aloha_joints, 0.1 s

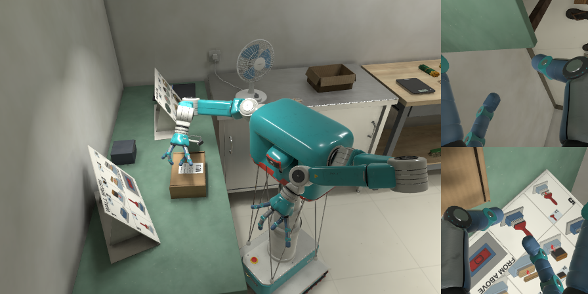R joints 59 68 -31 118 80 -76 51, 504 -232 185, 52 38 -77, 83 2 56, 31, tips 0 -24 122, 94 0 110, 0 21 121, -96 0 109. L joints 139 82 -124 137 80 -53 77, 429 254 185, 57 -7 -82, -81 8 -58, 51, tips 0 32 123, 93 0 111, 0 -32 124, -96 0 108. Torso joints 391. Base. Camera 948 720 1045, -46 -65 -60, -80 60 -2
[2.420, 1.439, -2.158, 2.393, 1.388, -0.932, 1.343, 0.40, 0.000, 0.032, 0.123, 0.093, 0.000, 0.111, 0.000, -0.032, 0.124, -0.096, 0.000, 0.108, 1.031, 1.192, -0.533, 2.054, 1.395, -1.323, 0.888, 0.25, 0.000, -0.024, 0.122, 0.094, 0.000, 0.110, 0.000, 0.021, 0.121, -0.096, 0.000, 0.109, 0.391, 0.000, 0.000, 0.000]

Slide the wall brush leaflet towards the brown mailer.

[2.421, 1.446, -2.159, 2.397, 1.387, -0.934, 1.341, 0.40, 0.000, 0.032, 0.123, 0.096, 0.000, 0.108, 0.000, -0.032, 0.124, -0.096, 0.000, 0.109, 0.939, 1.236, -0.458, 2.014, 1.466, -1.247, 0.907, 0.30, 0.000, -0.025, 0.123, 0.097, 0.000, 0.108, 0.000, 0.026, 0.122, -0.096, 0.000, 0.108, 0.391, 0.000, 0.000, 0.000]
